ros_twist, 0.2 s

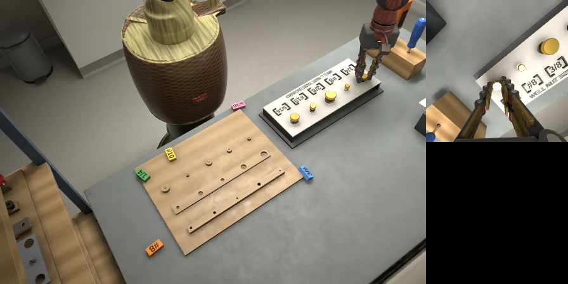R 479 480 71, 0 0 -100, -51 -86 0, 21. Base. Camera 1026 -256 891, -55 19 -81, 45 89 -9

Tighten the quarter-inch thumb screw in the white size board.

twist: {linear: {x: -0.003, y: 0.003, z: 0.000}, angular: {x: 0.00, y: 0.00, z: -2.08}}
gripper: {position: 0.000}
cmd_vel: {linear: {x: 0.000, y: 0.000}, angular: {z: 0.00}}
